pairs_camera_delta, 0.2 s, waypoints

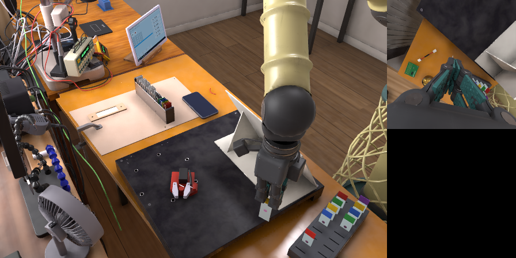R 158 141 747, 1 74 67, 57 -55 61, 0. Base. Camera 824, -1 -74 -67

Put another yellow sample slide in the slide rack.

position x=-29 y=-30 z=+30 rotation rx=+0.0 ry=-4.2 rz=-3.8 grip=-1 | base forward=+0 left=+0 turn_left=+0.0
